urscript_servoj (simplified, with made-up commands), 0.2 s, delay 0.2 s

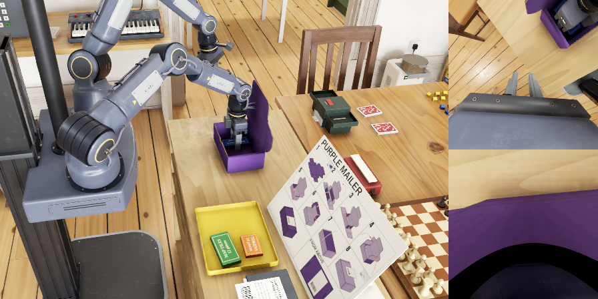R joints -45 89 -37 54 26 56 19, 539 116 777, 0 -1 -100, 4 -100 1, 47. L joints -21 34 -43 101 8 38 -64, 495 308 943, 17 1 -98, -67 -73 -12, 22. Torso joints 537. Base. Camera 190 -1141 1764, 19 76 -62, 98 -21 3
right: servoj([-0.7937, 1.5489, -0.6477, 0.9389, 0.4606, 0.9771, 0.3358])
right: rq_move(145)
left: servoj([-0.3695, 0.5877, -0.7492, 1.7633, 0.1443, 0.6575, -1.1229])
left: rq_move(204)
set_torso([0.537])
set_base([0.000, 0.000, 0.0000])

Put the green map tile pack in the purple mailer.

right: servoj([-0.8181, 1.4809, -0.6532, 0.9721, 0.4446, 1.0159, 0.3371])
set_base([0.000, 0.000, 0.0001])
